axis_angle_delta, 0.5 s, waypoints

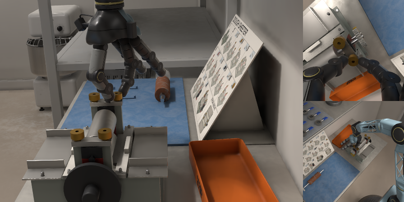R 697 -185 196, 1 0 -100, 54 84 0, 20, tips 0 -24 176, 30 123 158, 0 20 178, -30 124 157. Camera 892 -1083 503, -12 93 -35, 99 12 -4

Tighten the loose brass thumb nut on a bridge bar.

position: 0.0 0.0 -0.1; rotation: 0.02 -0.01 -1.00 22.0; gripper: 0.1; thumb: 0.0 2.8 -1.3; index: 0.0 -1.4 1.1; middle: 0.0 -4.2 -2.3; ring: 0.0 -1.5 1.2
